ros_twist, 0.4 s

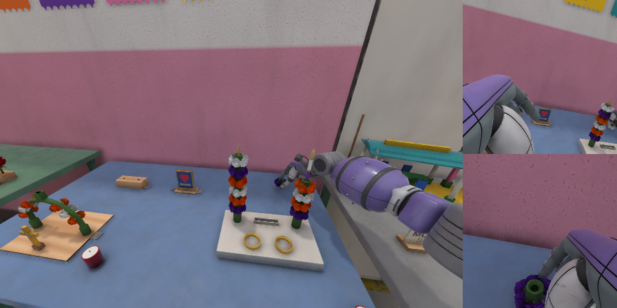R 753 -279 49, 19 46 -87, 95 -32 3, 26, tips 15 17 124, 15 74 125, 7 43 69, -10 40 61. L 313 367 359, 17 -76 -62, -98 -4 -21, 42, tips 15 -8 124, 15 -86 125, 7 -44 74, -10 -41 66. Base. Head -6 26. Camera 212 -10 449, 90 -9 -43, -10 -99 0

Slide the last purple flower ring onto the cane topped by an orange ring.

right_twist: {linear: {x: -0.080, y: 0.013, z: 0.214}, angular: {x: 0.02, y: -0.01, z: 0.12}}
right_gripper: {position: 0.011}
right_thumb: {thumb_x: 0.000, thumb_y: 0.000, thumb_z: 0.000}
right_index: {index_x: 0.000, index_y: 0.000, index_z: 0.000}
right_middle: {middle_x: 0.000, middle_y: 0.000, middle_z: -0.009}
right_ring: {ring_x: 0.000, ring_y: 0.003, ring_z: -0.005}
left_twist: {linear: {x: 0.000, y: 0.000, z: 0.000}, angular: {x: 0.00, y: 0.00, z: 0.00}}
left_gripper: {position: 0.042}
left_thumb: {thumb_x: 0.000, thumb_y: 0.000, thumb_z: 0.000}
left_index: {index_x: 0.000, index_y: 0.000, index_z: 0.000}
left_middle: {middle_x: 0.000, middle_y: 0.000, middle_z: 0.000}
left_ring: {ring_x: 0.000, ring_y: 0.000, ring_z: 0.000}
cmd_vel: {linear: {x: 0.000, y: 0.000}, angular: {z: 0.000}}
head: {pan: 0.00, tilt: 0.00}
